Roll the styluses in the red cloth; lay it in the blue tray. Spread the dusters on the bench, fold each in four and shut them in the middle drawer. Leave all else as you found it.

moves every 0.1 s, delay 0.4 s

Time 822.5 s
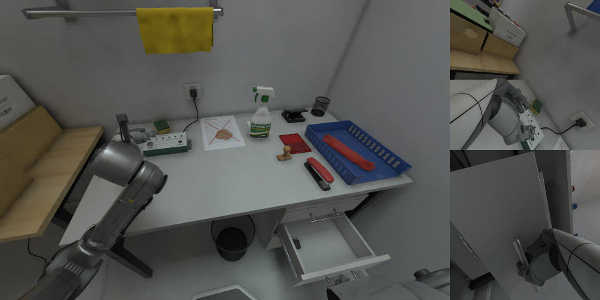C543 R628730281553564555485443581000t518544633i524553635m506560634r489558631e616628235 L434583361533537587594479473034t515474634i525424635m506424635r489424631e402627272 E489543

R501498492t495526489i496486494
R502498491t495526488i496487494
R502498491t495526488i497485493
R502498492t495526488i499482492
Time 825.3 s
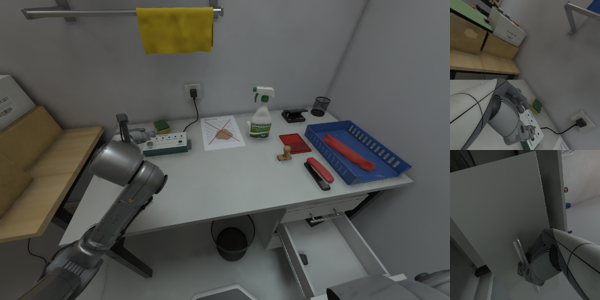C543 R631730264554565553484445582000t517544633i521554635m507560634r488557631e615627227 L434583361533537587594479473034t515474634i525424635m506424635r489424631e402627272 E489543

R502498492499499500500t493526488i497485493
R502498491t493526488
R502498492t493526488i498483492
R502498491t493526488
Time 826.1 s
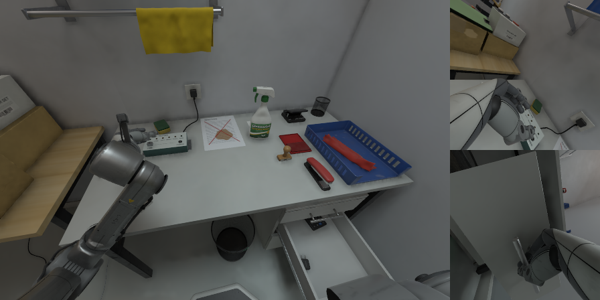C543 R632730259553566553484446583000t518544633i524553635m507560634r488557631e614627224 L434583361533537587594479473034t515474634i525424635m506424635r489424631e402627272 E489543

R502498492t492526488
R502498492t492526488i496489496
R502498492t492526488
R502498492t492526488
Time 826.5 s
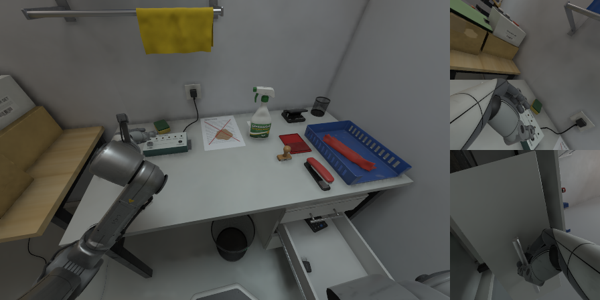C543 R632730257553566553484446583000t518544633i526553635m506560634r488557631e614627223 L434583361533537587594479473034t515474634i525424635m506424635r489424631e402627272 E489543

Rt492526488i495486494
R501498496t492526488
Rt492526488i496484493
Rt492526488i498482492
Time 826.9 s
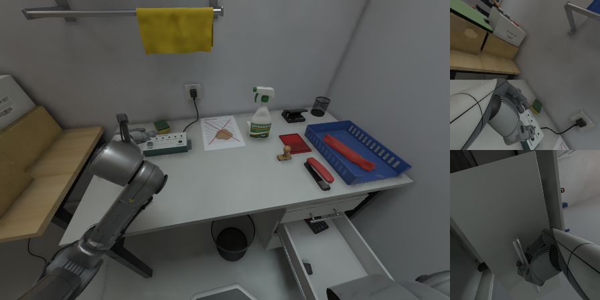C543 R633730254553566553484446583000t518544633i526554636m506560634r488557631e613627222 L434583361533537587594479473034t515474634i525424635m506424635r489424631e402627272 E489543

R500499500500500500500t492526488i499481491r501498500
Rt492526488i498483492
R499499499t491526488i496489495m500496498
Rt491526488i497489495
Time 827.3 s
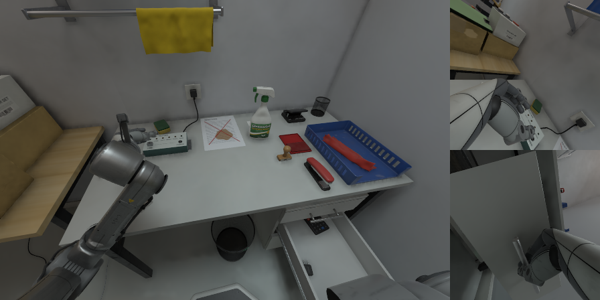C543 R633730254553566553484447583000t517544633i521555636m506559634r488557631e613627221 L434583361533537587594479473034t515474634i525424635m506424635r489424631e402627272 E489543

Rt494522490i498490495
Rt496509496i499495498m500498499r500499500
Rt500499500i499500500m499500500r500500499
Ri499501500m500501500r500501500
hold
Rt500500499i500501500m500501500r500502501
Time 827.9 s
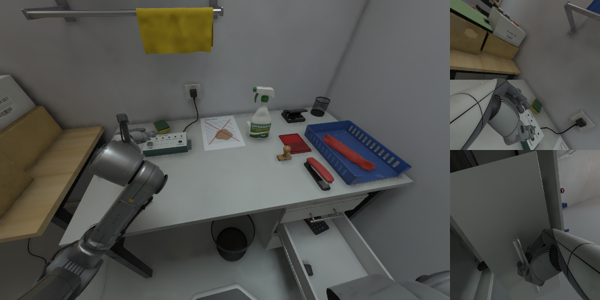C543 R633730254554566553484446583000t517543633i526552635m506559634r489557631e613628221 L434583361533537587594479473034t515474634i525424635m506424635r489424631e402627273 E489543

Rt500498500i500502500m500502500r500503500
Rt499494500i500508500m500506500r500505500
Rt498488500i500514501m500510500r500512500
Rt498488501i500513500m500511501r500511500
Rt499493501i500511500r500510501
Rt500498501m500507501
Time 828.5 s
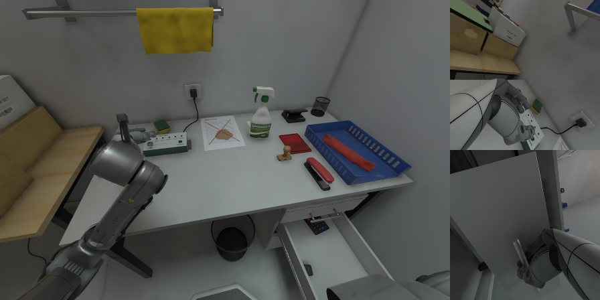C543 R633730254553566553484447583002t517540633i525555635m506562635r489560631e613627221 L434583361533537587594479473034t515474634i525424635m506424635r489424631e402627273 E489543

R500499501r500502500
Rm501506501
hold
Rm501505501
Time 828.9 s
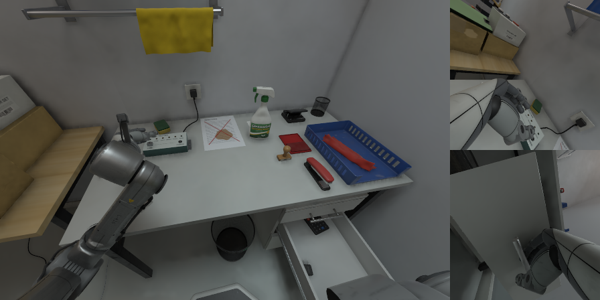C543 R633730253553566553484446583026t515528634i525570635m506570635r489572631e613627221 L434583361533537587594479473034t515474634i525424635m506424635r489424631e402627273 E489543

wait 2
R493489493m500505500
R486480486499500500500
R483476481m500502500
R483476483t500498500i500503500m500499500r500502500
R487473487499499501500t500497500r500503500
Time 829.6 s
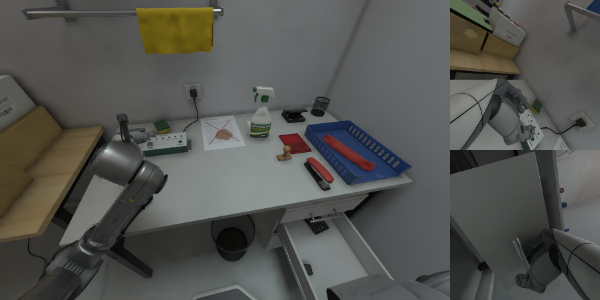C543 R633730253553566553484446583028t515528634i525572635m507573635r489573631e613628221 L434583361533537587594479473034t515474634i525424635m506424635r489424631e402627273 E489543

R492469491497498502500
R495467493497498502500m500499500
R496467493497498502500
R495468493497497502500
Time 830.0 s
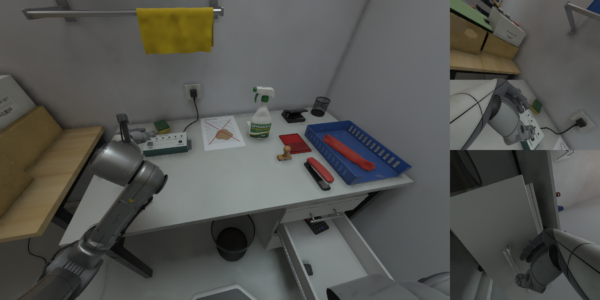C543 R627722247553567552485447584030t515528634i525573635m507577635r489574631e620620218 L434583361533537587594479473034t515474634i525424635m506424635r489424631e402627273 E489543

R495468493496497503500
R495468492496498503500e520473508
R495467495497498503500
R494470504496497503500
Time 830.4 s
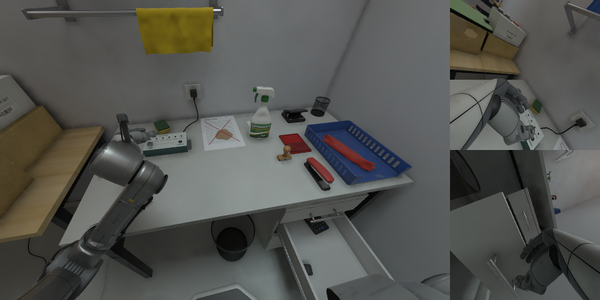C543 R624709244550571549485451586033t514526634i525575635m507576635r489576631e631609218 L434583361533537587594479473034t515474634i525424635m506424635r489424631e402627273 E489543

R494472514495497504500
R493474521495497505500
R493474522495497505500
R492474522495497505500
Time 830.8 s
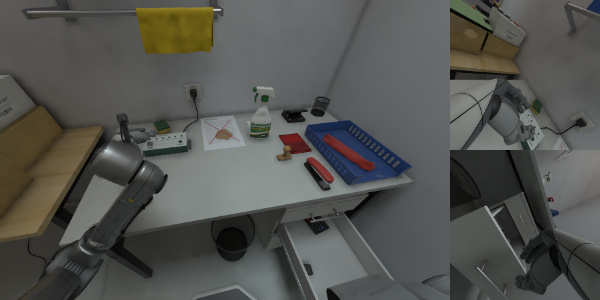C543 R622697241546576546484456588033t514526634i525575635m507576635r489576631e639597221 L434583361533537587594479473034t515474634i525424635m506424635r489424631e402627273 E489543

R492476523495497505500
R491482528497497505500
R490490534498498505500
R489494539498498505500e504488525
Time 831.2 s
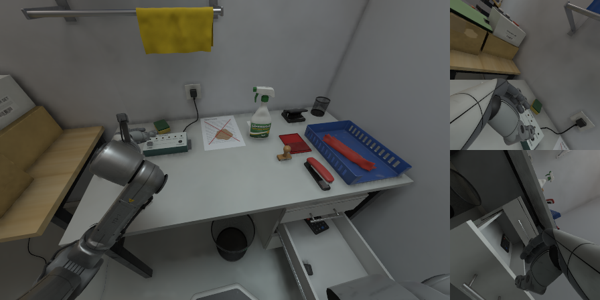C543 R619686248540582541483463591033t514526634i525575635m507576635r489576631e646585229 L434583361533537587594479473034t515474634i525424635m506424635r489424631e402627273 E489543

R489495539498498505500e503489525
R489494539498498504500
R489495536498498504500
R493496523499499503500
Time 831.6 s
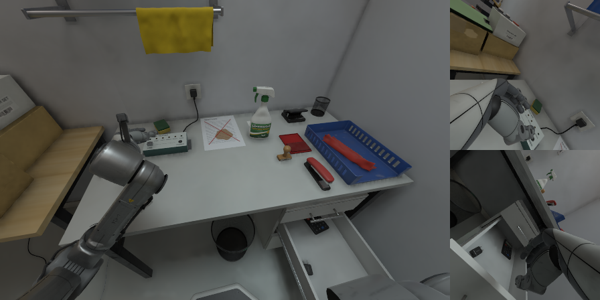C543 R615679260533587537483467593033t514526634i525575635m507576635r489576631e650575238 L434583361533537587594479473034t515474634i525424635m506424635r489424631e402627273 E489543

hold
hold
hold
hold
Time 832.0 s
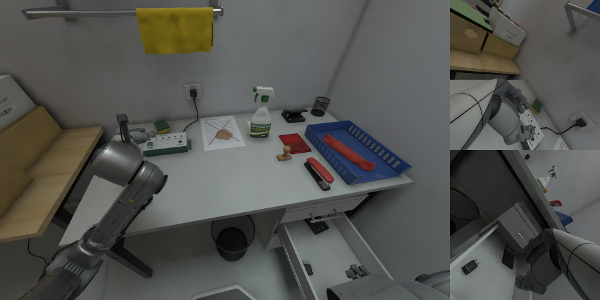C543 R610678275527590535482469593033t514526634i525575635m507576635r489576631e651571247 L434583361533537587594479473034t515474634i525424635m506424635r489424631e402627272 E489543

hold
R499500499
hold
R500500499
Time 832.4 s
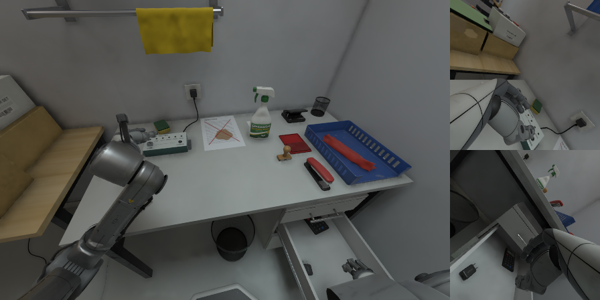C543 R610678278525590535483469593033t514526634i525575635m507576635r489576631e651571248 L434583361533537587594479473034t515474634i525424635m506424635r489424631e402627272 E489543

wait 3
R499497499 L499498499
R499493499e500494502 L499494499e500495500
R500487499e500488502 L500487499e500488500
R500481499e500482501 L500481499e500481500
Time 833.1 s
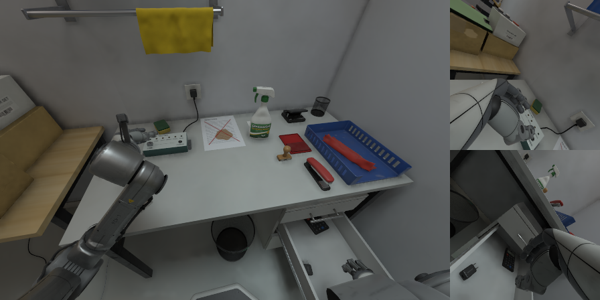C543 R610678278525590535483469593033t514526634i525575635m507576635r489576631e651571248 L434583361533537587594479473034t515474634i525424635m506424635r489424631e402627272 E489543

R499476499e500477500 L499476498e501478502
R499472499e501474500 L499472498e501476504
R499473500e501474501 L499473499e501476504
R500476500e500476501 L500476499e501477502
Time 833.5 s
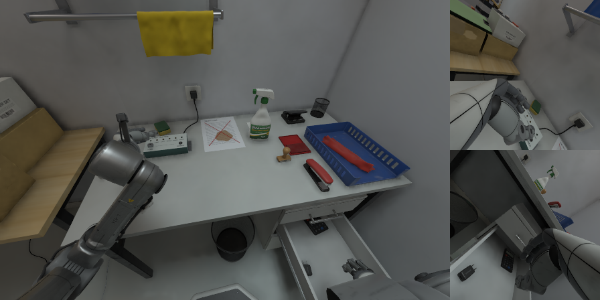C543 R610677278525590535483469593033t514526634i525575635m507576635r489576631e651572248 L434583361533537587594479473034t515474634i525424635m506424635r489424631e402627272 E489543

R500478499e500478500 L499477499e501478500
R500477499e500478500 L499477499e500477500
R499476499e500477500 L499477499e500477500
R499476499e500477501 L499477499e500478500
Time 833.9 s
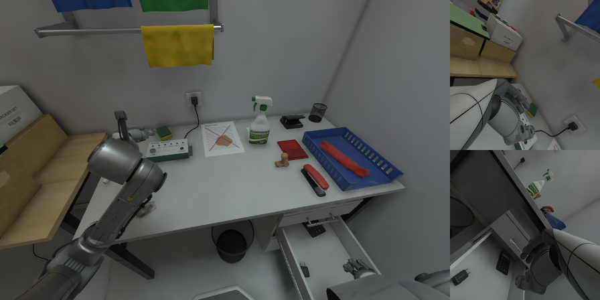C543 R609676278525590535483469593033t514526634i525575635m507576635r489576631e652570248 L434581361533537587594479473034t515474634i525424635m506424635r489424631e402627274 E489543

R500477499e500478500 L499477499e501478500
R500478500e500478500 L500477499e500478500
R499477499e500478500 L500477498e500478500
R499478499e500479500 L499478498e500478499
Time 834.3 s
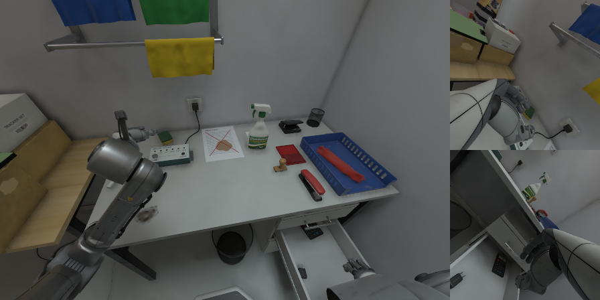C543 R610676278525590535483469593033t514526634i525575635m507576635r489576631e652570248 L434581361533537587594479473034t515474634i525424635m506424635r489424631e402627274 E489543

R499478499e500479500 L499478499e500478499
R500477499e500478500 L499477499e500477500
R500478499e500478500 L499478499e500478499
R500483499e499482500 L499483498e499480495
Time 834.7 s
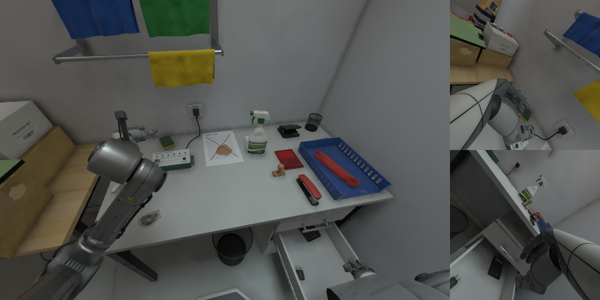C543 R609676277525590535483469593033t514526634i525575635m507576635r489576631e651570248 L434581361533537587594479473034t515474634i525424635m506424635r489424631e402627274 E489543

R499489499e499490500 L499490499e499487496
hold
L499499499
hold
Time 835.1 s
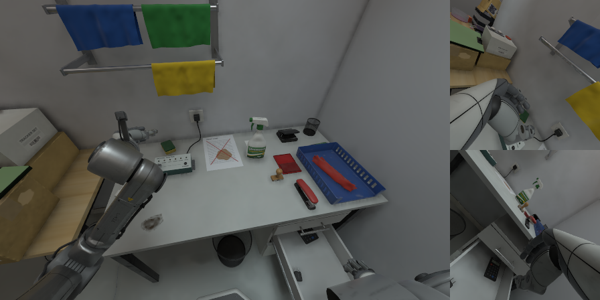C543 R610677277525590535483469593033t514526634i525575635m507576635r489576631e651571248 L434582361533537587594479473034t515474634i525424635m506424635r489424631e402627273 E489543

hold
R499499499
R496496504
R487490516499499501500
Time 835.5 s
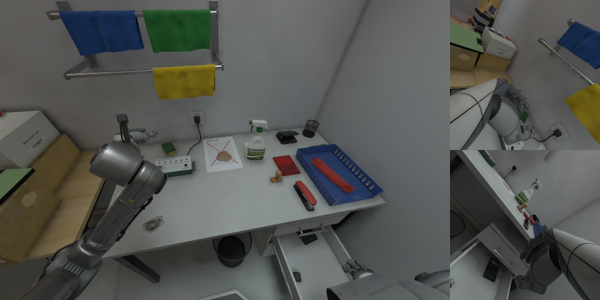C543 R610678277525590535483469593033t514526634i525575635m507576635r489576631e651571248 L434583361533537587594479473034t515474634i525424635m506424635r489424631e402627272 E489543

R480484527499499502500
R477481533499499503500
R476481533499499503500
R476481532498499503500
R477481532499499503500
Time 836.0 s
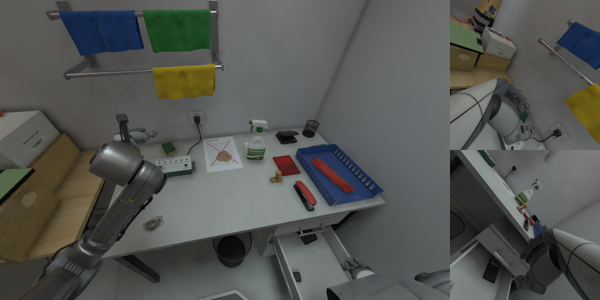C543 R607676280525591534482469594033t514526634i525575635m507576635r489576631e651570249 L434583361533537587594479473034t515474634i525424635m506424635r489424631e402627273 E489543

R477480532499499503500
R476481532499499503500e498497516
R476481532499499503500e498497518
R476480531500499504500
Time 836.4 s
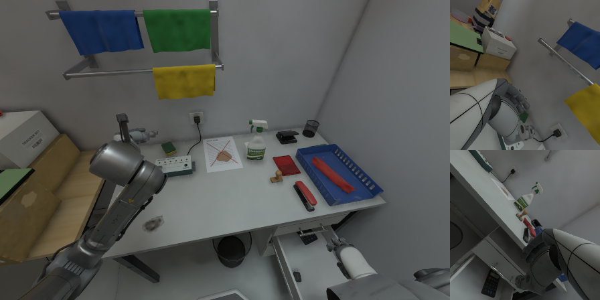C543 R598669294521592532482471594033t514526634i525575635m507576635r489576631e651567254 L434583361533537587594479473034t515474634i525424635m506424635r489424631e402627272 E489543

R474479530501500507500
R472478529502502511500
R471478528502503513500
R471478528502503513500
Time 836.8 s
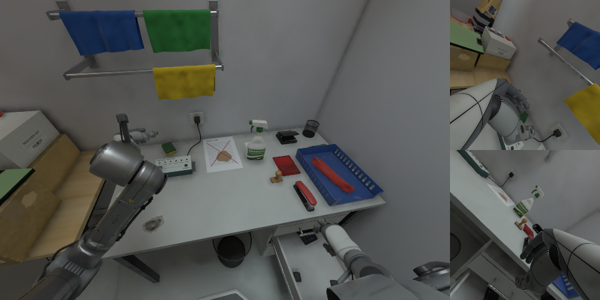C543 R589662307517594530483472595033t514526634i525575635m507576635r489576631e651566261 L434583361533537587594479473034t515474634i525424635m506424635r489424631e402627272 E489543

R470478528502503512500
R470478528502502512500e494509517
R471478528503502513500
R471478528503503513500
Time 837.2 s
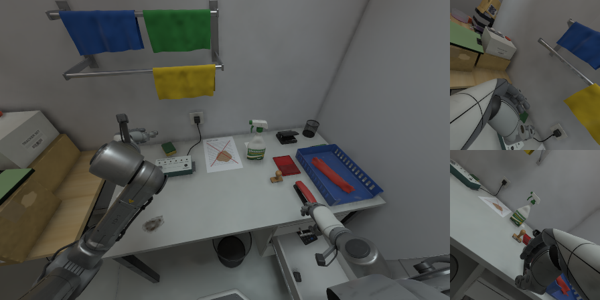C543 R577654320505595531488469594033t514526634i525575635m507576635r489576631e650566265 L434583361533537587594479473034t515474634i525424635m506424635r489424631e402627272 E489543

R471478528502503512500
R471478528502503512500
R471478528503502513500e489514519
R470478528503503513500
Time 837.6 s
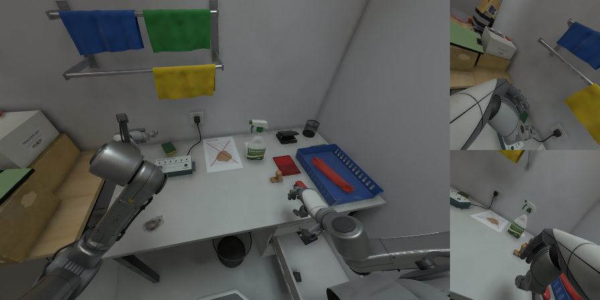C543 R565645332489594534497466594033t514526634i525575635m507576635r489576631e648570271 L435583361533537587594479473034t515474634i525424635m506424635r489424631e402627272 E489543

R470478528502503512500
R471477528502503513500 L499499501501501500500
R472472528503503515500 L498497507504502500500
R472468528504504518500e485515519 L497497512506502500500
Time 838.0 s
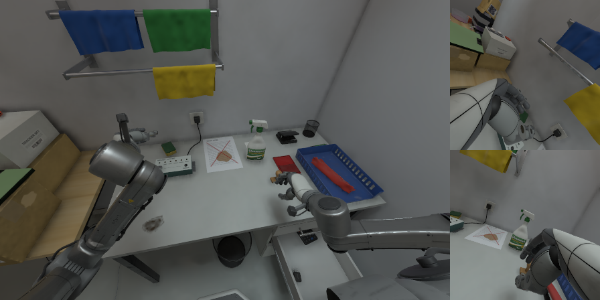C543 R552637344474589537508464593033t514526634i525575635m507576635r489576631e644576278 L435583361533537587594479473034t515474634i525424635m506424635r489424631e402627272 E489543

R471466527504504519500 L496496514507503501500
R471466527503504519500 L497496514508503501500
R471465527503504519500 L497495514508503501500
R471466527503504519500e475521522 L497496514508503500500e492499495
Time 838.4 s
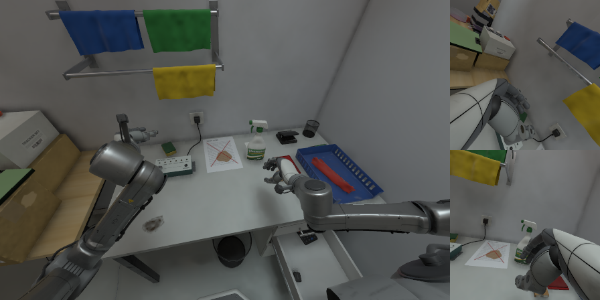C543 R540627356459582540518464592033t514526634i525575635m507576635r489576631e639584285 L435583362534535587594480472034t515474634i525424635m506424635r489424631e402627271 E489543

R471467527503504518500e472521523 L497496514508503500500
R470466528503505519500e469522524 L497496514508504500500
R470467527503505519500e466522523 L497496514507503501500
R470467527504504519500e463521523 L496496514507503501500
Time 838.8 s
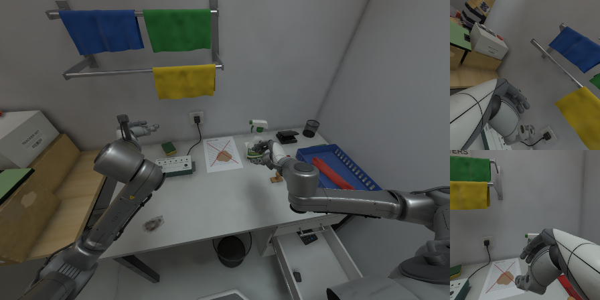C543 R528613368442567546533468589033t514526634i525575635m507576635r489576631e632590293 L434581369537527589593484466034t515474634i525424635m506424635r489424631e400627270 E489543

R471467527504504518500e461520522 L497496515508503501500
R472469528503504518500e459519521 L497496517508503500500
R475473529503504518500e458519518 L496495521507503500500
R478478531503504517500e454526511 L496494525507503500500
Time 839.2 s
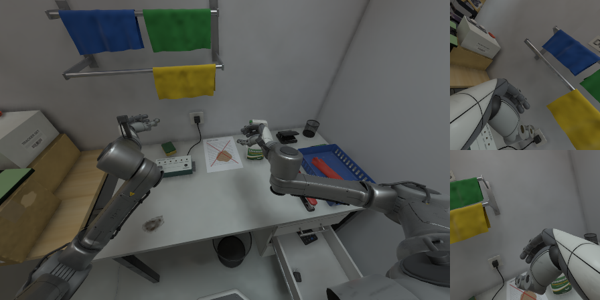C543 R515599380429548552546476586033t514526634i525575635m507576635r489576631e620598303 L433579375541518589591489461034t515474634i525424635m506424635r489424631e397626268 E489543

R480479532503504517500e449528507 L496494527507503500500
R480480532503505517500e441531503 L497493528506503500500
R480479532503505517500e432532500 L496493527506503501500
R483484527502504514500e440524499 L497494523506502501500
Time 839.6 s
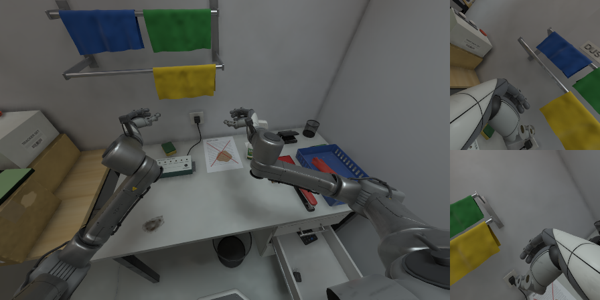C543 R504586392422527557555485582033t514526634i525575635m507576635r489576631e604606311 L432577383545510589589494456034t515474634i525424635m506424635r489424631e397625269 E489543

R490491514501502508500 L498497513
R498496503
R502498498501501501500
hold
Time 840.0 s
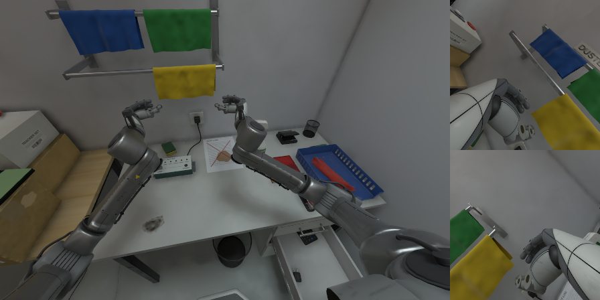C543 R495577406422506562562496579033t514526634i525575635m507576635r489576631e582617313 L431575395549503587587498451034t515474634i525424635m506424635r489424631e397622273 E489543

L500499499
hold
hold
L500498499
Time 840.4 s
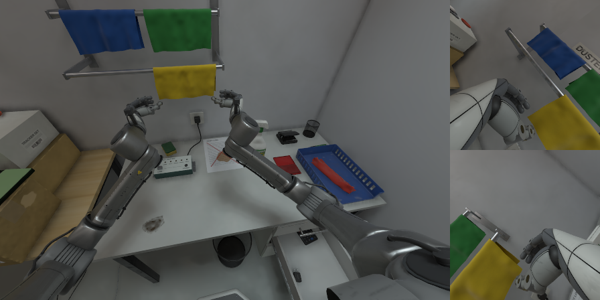C543 R493574410422500563563500578033t514526634i525575635m507576635r489576631e574620313 L431574398549500587587500451034t515474634i525424635m506424635r489424631e399622275 E489543

hold
hold
hold
R498499504 L499499506
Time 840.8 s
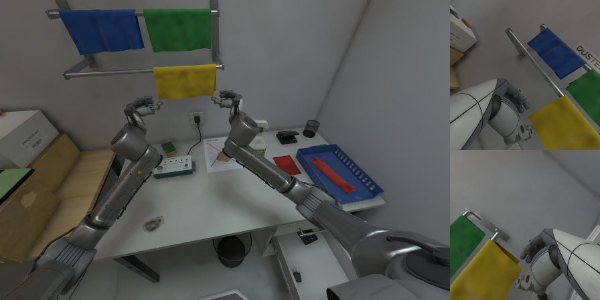C543 R493574410423500563563500577033t514526634i525575635m507576635r489576631e573620312 L431574398549500587587500451034t515474634i525424635m506424635r489424631e399622275 E489543

R497499510 L499499512
R496500513 L499499516
R497500513 L499500516
R496499512 L499499515
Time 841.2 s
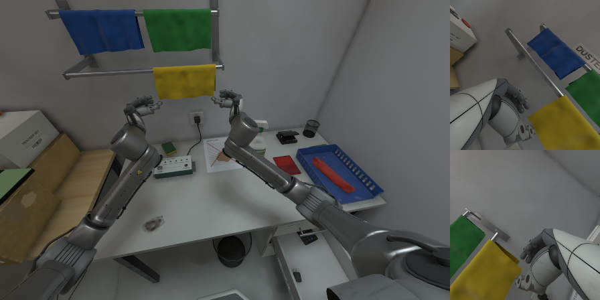C543 R493574410423500563563500577033t514526634i525575635m507576635r489576631e573621312 L431574398549500587587500451034t515474634i525424635m506424635r489424631e399622275 E489543

R496499511e487498505 L500498513e504493512
R493499506e484502501 L504498509
R490499500e482504499 L508498503
R488499495e483503499 L510499500
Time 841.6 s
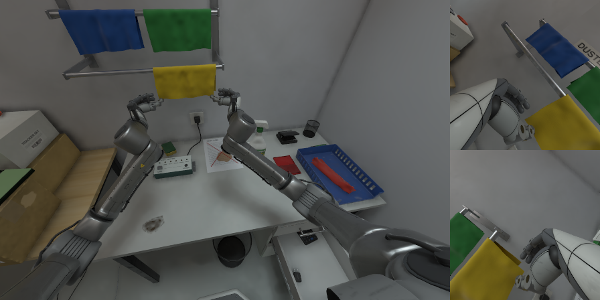C543 R491574416423500563563500577033t514526634i525575635m507576635r489576631e571619314 L430574405549500587587500451034t515474634i525424635m506424635r489424631e401620279 E489543

R488499495 L512499499
R488499496 L512499500
R489499497 L511499500
R493499497 L507499500
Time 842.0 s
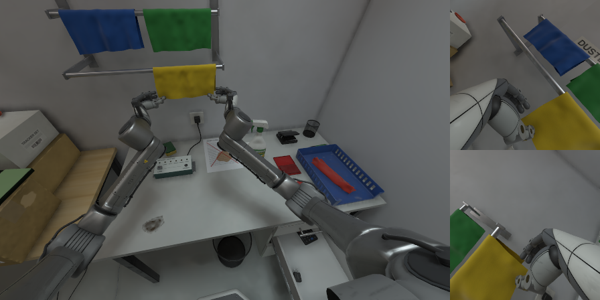C543 R488574418423500563563500577033t514526634i525575635m507576635r489576631e565619315 L432574409549500587587500451034t515474634i525424635m506424635r489424631e403618282 E489543

L503499499
hold
hold
hold
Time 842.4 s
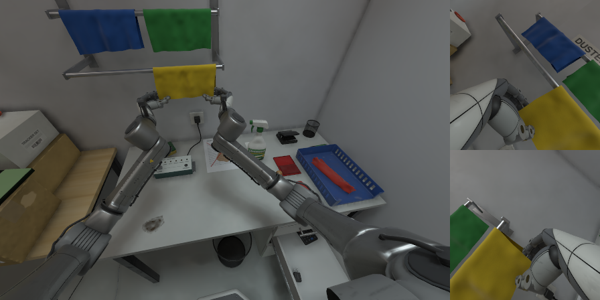C543 R483575417423500563563500577033t514526634i525575635m507576635r489576631e560620315 L436574409549500587587500451034t515474634i525424635m506424635r489424631e406619283 E489543

hold
hold
R501498498
hold
hold
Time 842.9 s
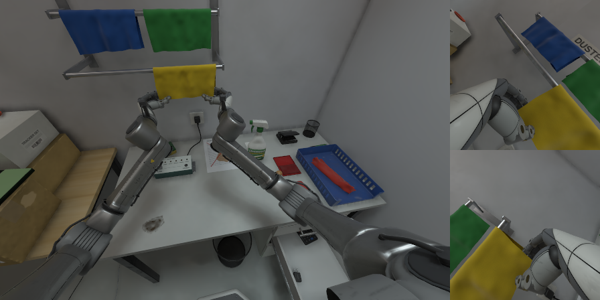C543 R483574417423500563563500577033t514526634i525575635m507576635r489576631e560620315 L437574409549500587587500451034t515474634i525424635m506424635r489424631e407619284 E489543

hold
hold
Rt501504500i500497500m500496500r500497500 Lt500497500i500503500m500503500r500503500
Rt501506500i500496500m500495500r500496500 Lt501495500i500504500m500505500r500504500
